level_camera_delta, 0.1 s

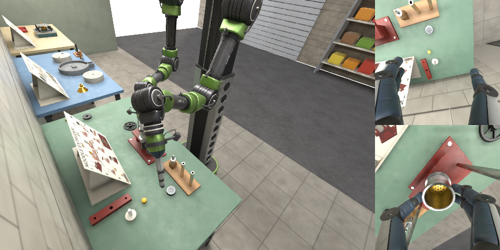R -189 695 741, 0 100 0, 0 0 100, 50, tips 0 -33 145, 12 34 147, -12 35 146. L -66 515 370, -1 100 0, 38 0 -93, 126, tips 0 75 145, 12 -74 147, -12 -74 147. Base. Camera 856, 6 65 75, 100 -9 0

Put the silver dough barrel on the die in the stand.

R501506500500500500485t500527492i500478495m500478495 L500500500 B500500500
